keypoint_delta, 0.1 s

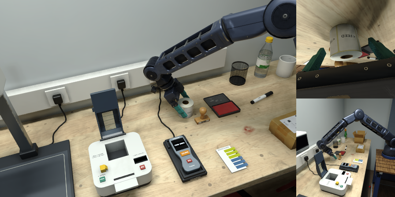R 122 712 840, 56 82 -12, 21 0 98, 110. Camera 756, -4 62 79, 100 6 0

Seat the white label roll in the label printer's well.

R505512499503501514497501485
